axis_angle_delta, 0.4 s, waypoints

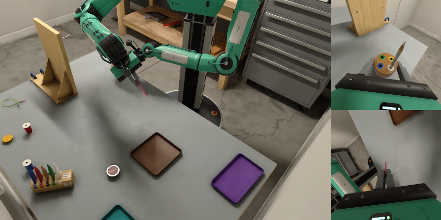R 572 -105 967, -30 29 -91, 72 -56 -41, 6. L 363 -313 858, 21 -81 -55, -97 -25 -1, 64. Base. Camera 1304 264 1618, -67 -22 -71, -34 94 3

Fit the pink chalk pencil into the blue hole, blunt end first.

right position: 0.2 4.5 1.9; rotation: -0.65 -0.51 -0.56 8.9; gripper: 0.0
left position: 5.3 9.4 0.6; rotation: -0.01 -0.01 1.00 17.1; gripper: 5.4
base: 0.0 0.0 0.0
